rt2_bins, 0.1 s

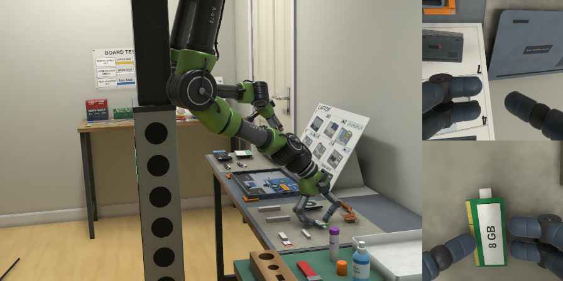R 321 -210 807, 6 -18 -98, -100 -1 -6, 26, tips 0 -22 129, 12 21 131, -12 21 131. L 389 389 971, 50 27 -82, -7 96 27, 18, tips 0 19 129, 12 -17 131, -12 -17 130. Base. Camera -182 -1409 1327, 16 97 -20, 98 -17 -4

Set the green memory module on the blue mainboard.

0 128 128 128 128 128 128 203 128 128 128 128 128 128 128 128 128 128 128 128 128 128 128 218 128 128 128 128 128 128 128 128 128 128 128 128
